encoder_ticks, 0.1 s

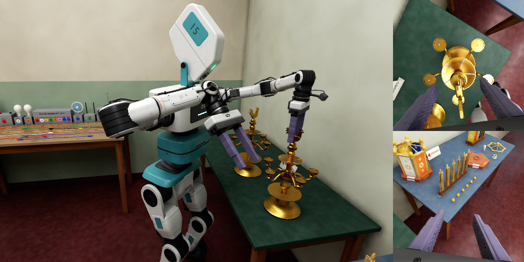R joints 119 61 -92 133 71 -93 -97, 475 -264 425, 69 -16 -71, -23 -97 0, 59. L joints 104 27 -83 75 99 -107 -137, 527 161 383, 0 0 -100, -11 -99 0, 86. Torso joints 378. Base. Camera 681 -860 741, -52 78 -34, 83 56 2
3404,2740,997,3565,2860,991,949,59,3232,2358,1109,2896,3172,834,490,86,378,0,0,2048

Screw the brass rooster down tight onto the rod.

3404,2740,997,3565,2860,991,949,59,3232,2359,1109,2898,3172,834,491,102,378,0,0,2048
